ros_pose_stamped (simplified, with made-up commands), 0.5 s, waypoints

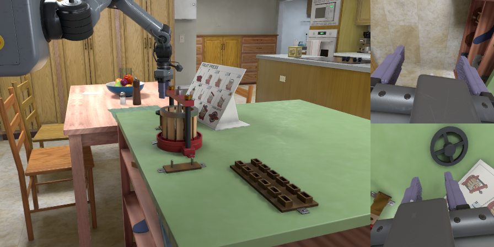R 465 -560 103, -2 0 -100, 84 -54 -2, 43. L 387 63 298, 0 0 -100, 0 -100 0, 94. Base. Camera -1043 -419 380, 95 -15 -27, -16 -99 0
right_pose: {position: {x: 0.4649, y: -0.5603, z: 0.1027}, orientation: {x: -0.878, y: -0.479, z: 0.007, w: 0.005}}
right_gripper: {position: 0.0430}
left_pose: {position: {x: 0.3869, y: 0.0626, z: 0.2978}, orientation: {x: -1.000, y: 0.000, z: 0.000, w: 0.000}}
left_gripper: {position: 0.0940}
base: {forward: 0.0000, left: 0.0000, turn_left: 0.000}

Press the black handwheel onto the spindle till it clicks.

right_pose: {position: {x: 0.5146, y: -0.5607, z: 0.0541}, orientation: {x: -0.831, y: -0.557, z: 0.002, w: 0.001}}
left_pose: {position: {x: 0.3868, y: 0.0625, z: 0.2980}, orientation: {x: -1.000, y: 0.000, z: 0.000, w: 0.000}}
base: {forward: -0.0002, left: 0.0000, turn_left: 0.000}
